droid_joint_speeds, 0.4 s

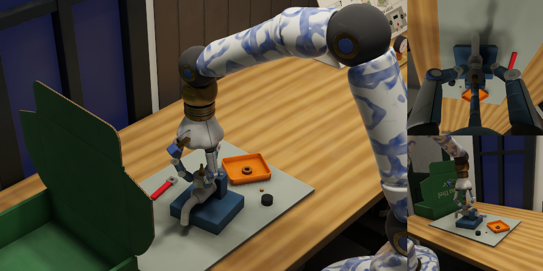R joints 5 20 4 101 -2 59 29, 504 -17 121, -1 0 -100, 87 -49 -1, 30, tips 0 -23 146, 20 12 146, -21 11 145. Torso joints 467. Base. Camera -108 898 957, 46 -69 -56, -84 -55 -1

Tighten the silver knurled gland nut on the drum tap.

[-0.26, 0.00, -0.32, 0.00, 0.13, 0.00, 1.87, 0.89, 0.000, 0.000, 0.000, 0.000, 0.000, 0.000, 0.000, 0.000, 0.000, 0.000, 0.000, 0.000, 0.000]
